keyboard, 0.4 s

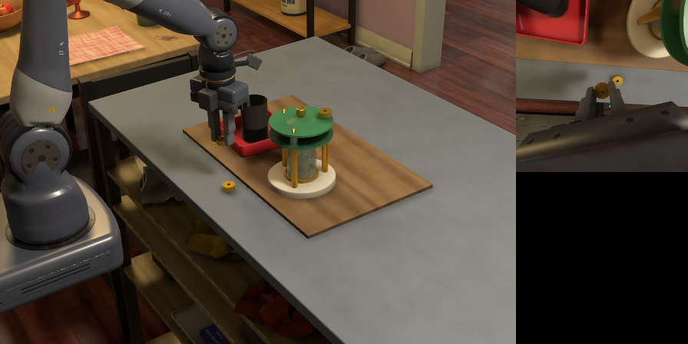R -101 742 1351, 0 100 0, 80 0 -60, 23. Base. Camera 842, -2 52 85, 100 4 0

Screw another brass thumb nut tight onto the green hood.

> d26 r33 w2 q17 x23
